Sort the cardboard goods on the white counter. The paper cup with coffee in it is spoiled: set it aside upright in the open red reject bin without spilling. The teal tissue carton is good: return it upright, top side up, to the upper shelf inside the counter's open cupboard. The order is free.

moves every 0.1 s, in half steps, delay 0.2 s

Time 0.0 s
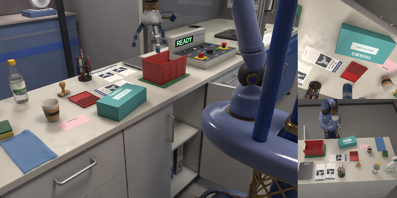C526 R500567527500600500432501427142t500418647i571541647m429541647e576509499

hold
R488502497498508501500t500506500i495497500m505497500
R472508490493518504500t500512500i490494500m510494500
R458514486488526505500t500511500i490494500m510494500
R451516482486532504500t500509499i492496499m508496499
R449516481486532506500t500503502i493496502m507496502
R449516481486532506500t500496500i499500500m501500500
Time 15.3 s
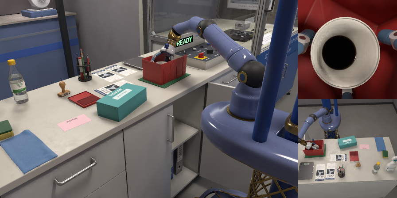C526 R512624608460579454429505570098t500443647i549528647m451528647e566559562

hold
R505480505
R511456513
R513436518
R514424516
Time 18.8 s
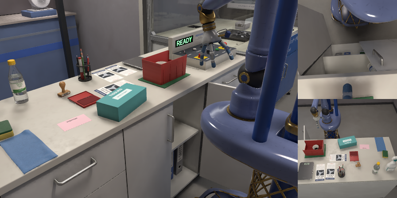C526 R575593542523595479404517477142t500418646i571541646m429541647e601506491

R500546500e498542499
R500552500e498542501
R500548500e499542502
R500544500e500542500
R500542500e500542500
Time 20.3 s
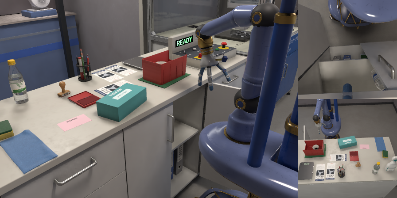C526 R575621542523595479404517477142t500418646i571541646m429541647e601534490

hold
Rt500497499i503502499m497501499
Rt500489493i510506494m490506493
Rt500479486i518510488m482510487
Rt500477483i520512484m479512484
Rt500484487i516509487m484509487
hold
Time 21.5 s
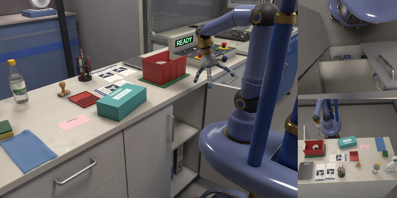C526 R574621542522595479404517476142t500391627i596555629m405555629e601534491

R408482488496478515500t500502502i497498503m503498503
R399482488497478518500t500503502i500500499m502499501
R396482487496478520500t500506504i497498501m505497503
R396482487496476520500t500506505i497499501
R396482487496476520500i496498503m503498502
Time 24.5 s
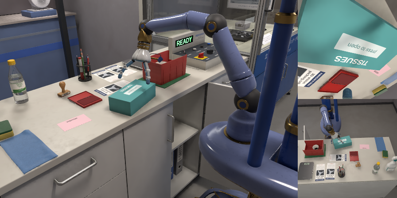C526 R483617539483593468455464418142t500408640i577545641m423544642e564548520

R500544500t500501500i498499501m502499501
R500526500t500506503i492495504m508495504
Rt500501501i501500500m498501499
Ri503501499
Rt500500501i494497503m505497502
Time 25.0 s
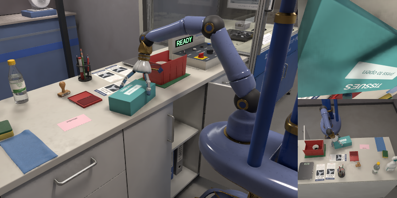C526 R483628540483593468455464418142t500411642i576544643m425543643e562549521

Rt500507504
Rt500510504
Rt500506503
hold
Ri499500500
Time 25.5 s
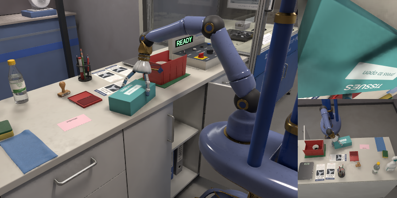C526 R483628540483593469455464418142t500418646i569540646m431539646e562549521

R500500500t500502500
Rt500501500i498499501m502499501
Rt500503501i493496502m507496502
Rt500507503i486492504m514492504
Rt500514504i478487505m522488504
Rt500514504i477487505m523488504
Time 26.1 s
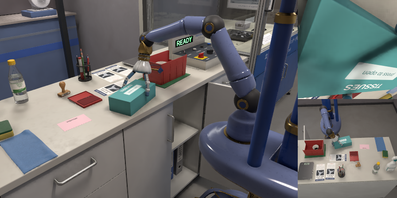C526 R483628540483593469455464418137t500422648i566538647m435537647e562549521

Rt500514503i478488504
Ri479489504m521489503
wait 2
R510480501
R524460503
R546456507499506502500
R568462509499512502500
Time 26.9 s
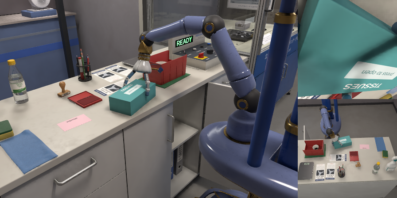C526 R485625540483594469455465418133t500423648i565536648m437535648e565547520

R588476511500516500500
R602488513498520499500
R608496514498522499500
R608496514499522498500
R608496514501522498500
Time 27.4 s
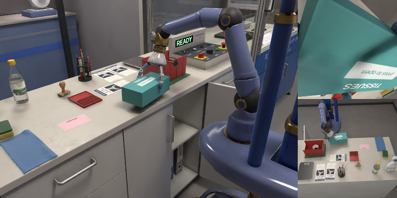C526 R506618543477593471444464425133t500423648i565536648m437535648e583538509

R610498515501522498500
R608500514499522498500
R608500514499520498500
R608502514499520498500
R608502514499522498500
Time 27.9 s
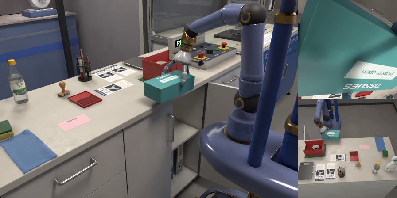C526 R536618547472593477430464439133t500423648i565536648m437535648e597534495

R608504514499522498500
R608504514501522498500
R610506515501522498500
R610506515499522498500
R606506514499522498500i479491504m521491503
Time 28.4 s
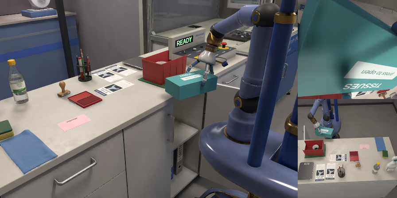C526 R565619551467593483419463455133t500423648i565536648m437535648e603534486

R602506513499520498500
R584504512501516498500
R560504509501512498500
R532502505
hold
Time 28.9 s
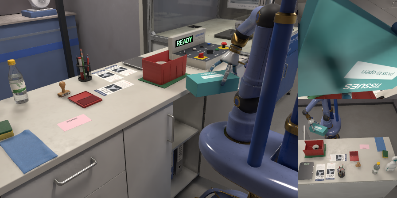C526 R589621554465593489412463469133t500423648i564536648m437535648e604534485

hold
hold
hold
R500502500
R500508500e502508501
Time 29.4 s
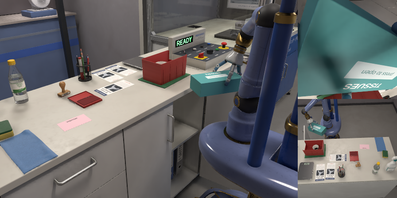C526 R593621554466593489411464472133t500423648i564536648m437535648e604534486

R500516500e502518501
R500520500e500524500
R500526500e500530500
R500532500e500536500
R500538500e500540500
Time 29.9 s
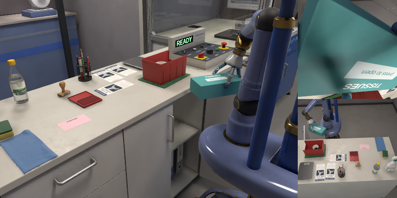C526 R593625554466593489411464472133t500423648i564536648m437535648e604537486

R500544500e499540502
R500550500e498540506
R500546500e499540504
R500538500e500540500
R500538500e502540501
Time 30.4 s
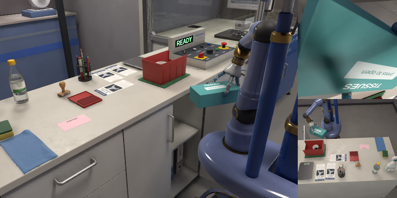C526 R593639554466593489411464472133t500423648i564536648m437535648e604550487

R500540500e502540501
R500540500e500540500
R500536500e500540500
R500538500e500540500
R500538500m522492503e500540500
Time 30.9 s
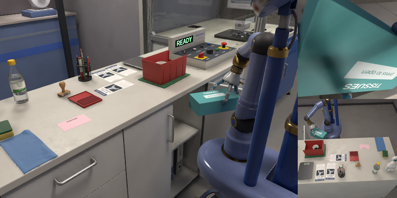C526 R593650554466593489411464472133t500423648i564536648m437535648e604561487

R500536500e500540500
R502538501e500540500
R502540501e500540500
R500538500e500540500
R498536499e500540500
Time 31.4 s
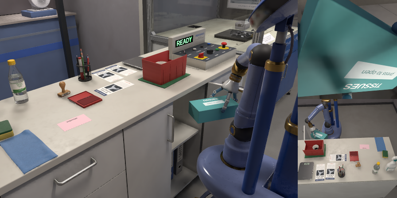C526 R593660555466593489411464472133t500423648i565536648m437535648e604570487

R500536500e500540500
R500542500e499540502
R500542500e499540502
R500540500e500540500
R500536500e501540498
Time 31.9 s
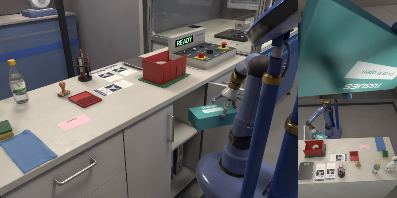C526 R593671554466593489411464472133t500423648i565536648m437535648e604581487

R500536500e501540498
R500538500e500540500
R500538500e500540500
R500536500e500540500
R500538500e500540500
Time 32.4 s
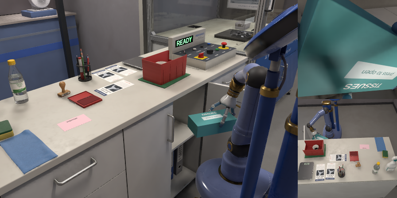C526 R593682554466593489411464472133t500423648i565536648m437535648e604592486

R500540500e500540500
R500540500e500540500
R502540501e500540500
R502540501e500540500
R500540500e500540500
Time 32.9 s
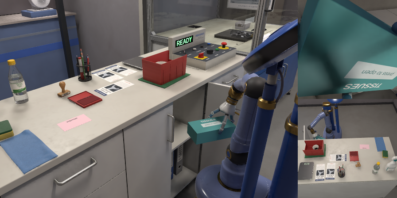C526 R593694555466593489411464472133t500423648i565536648m437535648e604605487

R500538500e500540500
R500536500e501540498
R500538500e501542498
R500540500e500542500
R500540500e500542500
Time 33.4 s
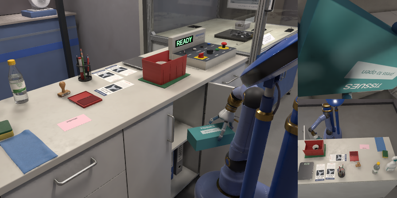C526 R593705555466593489411464472133t500423648i565536648m437535648e604616486

R500540500e500542500
R500540500e500542500
R500538500e500542500
R500532500e501542496
R500524500e501538496
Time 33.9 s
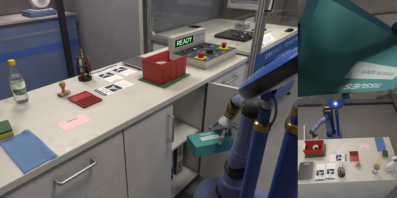C526 R593716555466593489411464472133t500423648i565536648m437535648e604628486

R500518500e501526498
R500514500e499514502
hold
hold
R498500501499502502500
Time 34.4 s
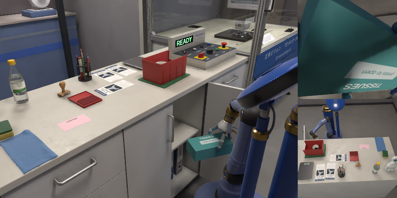C526 R593721555466593489411464472133t500423648i565536648m437535648e604634486

R485502515499512502500
R469504529500522500500
R457506540500530500500
R449504546500534500500
R449504548500536500500
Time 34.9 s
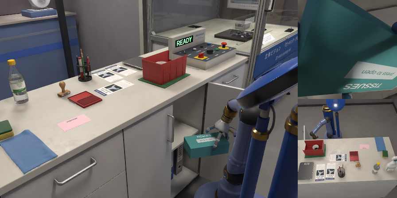C526 R588722559465593493408464482133t500423648i565536648m437535648e604634487

R447504547501536502500
R447506547501536502500
R445504549499538502500i479492504m521490503
R445504547501538502500
R441504546502536501500
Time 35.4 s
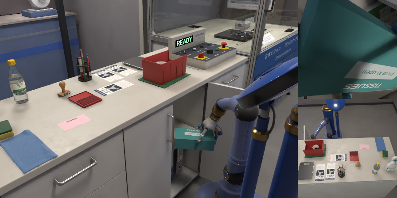C526 R574723572465593505408465514133t500423648i565536648m437535648e601634494

R437502546502536501500
R435502546501538502500
R434504543501536502500
R430504542501536502500
R431502545502534501500
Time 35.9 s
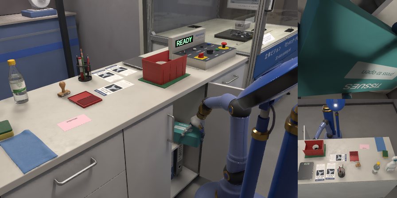C526 R555725586469594517419465548133t500423648i564537648m437535648e595635504

R431502547502530501500
R433504552501518502500
R437506555
R449506546
R463506533
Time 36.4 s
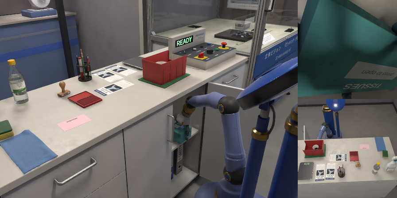C526 R537727600474594523431465564133t500423648i564537648m437535648e585639516

R478508519m522491503
R491510508
R497506503
hold
hold
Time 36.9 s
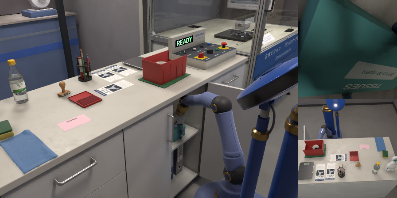C526 R531729604473593524431464563133t500423648i565537648m437535648e582641521

R500498500
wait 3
R500500500500500500500t500512503i483492503m519493503
Rt500505501i493497502m508497502
Rt500499500i500500501m499500500
R500500500i501501500m499500500
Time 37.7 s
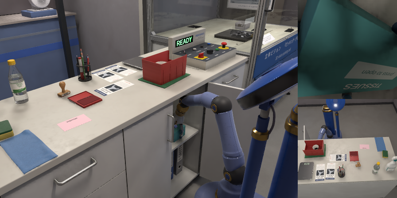C526 R531729604474594524431465563133t500423648i565537648m437535648e582641521

Rt500498500m499501500
Rt500498500i500501501m499501501
Rt500496499i502502500m496503500
Rt500491496i509506496m489507496
Rt500492495i510507494m488508494
Rt500494496m493505495
Rt500498498i503502498m498502498
hold
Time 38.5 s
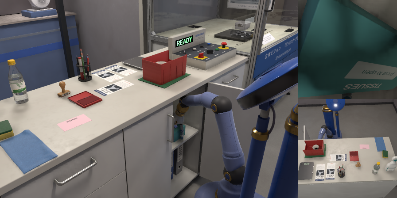C526 R531729604473593524431464563142t500412644i576544644m423543644e582641521

Ri499499501
hold
Ri499500500
R511500491t500494496i505503496m495503496
R527498477t500492494i507504494m493504494
R542494462t500493495
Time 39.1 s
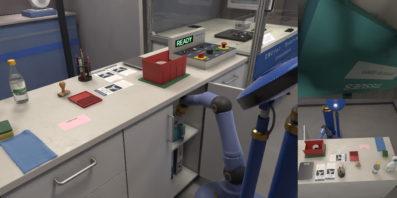C526 R532729604473593524431464563142t500411643i577544643m423544643e582641521

R551492454
R554490449
R557488446
R562486443
R567484440
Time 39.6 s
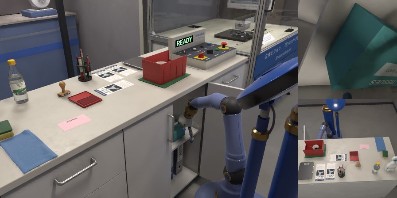C526 R546727591473593524432464563142t500403637i584548637m416548637e592636507

R568482438
R565482441499500498500
R554484451
R537490465
R520494481
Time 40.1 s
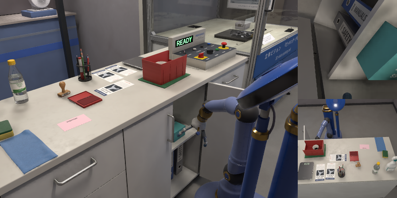C526 R562723577473593525432463563142t500403637i584548637m416548637e601634491

R508498494
hold
R499500502500500500500
hold
hold
